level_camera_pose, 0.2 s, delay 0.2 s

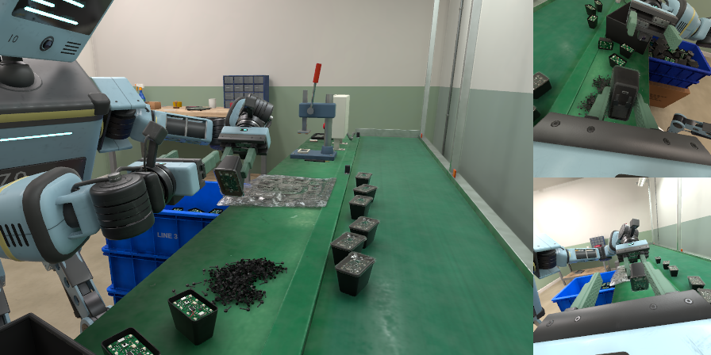R -137 135 651, 27 -12 96, 96 -4 -27, 74. L -72 186 753, -22 55 -81, -97 0 26, 40. Camera 390, 0 26 97, 100 0 0
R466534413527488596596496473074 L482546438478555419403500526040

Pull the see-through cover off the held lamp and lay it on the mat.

R468533413529483594596498471074 L477538437473529408404502529029
